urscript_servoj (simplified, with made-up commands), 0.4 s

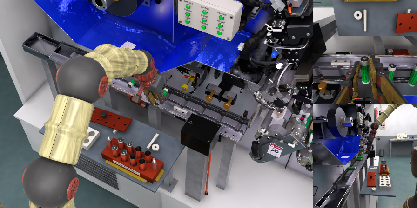R joints -28 18 31 84 -10 29 16, 643 297 216, 30 7 -95, -32 95 -4, 19. Torso joints 260. Base. Camera -29 -457 1428, 42 47 -78, 73 -68 -2
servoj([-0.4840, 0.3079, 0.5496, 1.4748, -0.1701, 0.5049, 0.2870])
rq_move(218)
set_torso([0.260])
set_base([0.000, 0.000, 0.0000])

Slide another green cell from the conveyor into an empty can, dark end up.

servoj([-0.5549, 0.3820, 0.4894, 1.4266, -0.3187, 0.8408, 0.1448])
rq_move(255)
set_base([0.000, 0.000, 0.0002])
